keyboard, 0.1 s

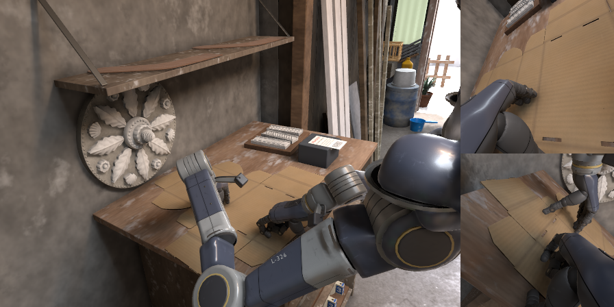R 91 560 652, -11 99 5, -87 -12 48, 29, tips 16 17 106, 16 78 108, 6 44 74, -10 40 67, -21 39 60. L -60 545 777, -1 100 4, -25 4 -97, 96, tips 14 15 122, 21 -106 124, 4 -102 124, -13 -107 122, -28 -104 102. Base. Camera 559, -2 42 91, 100 6 0

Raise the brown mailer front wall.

R> a3 r1 w3 z4 thumb 0 -1 0 L> d1 r1 s1 middle 0 -1 0
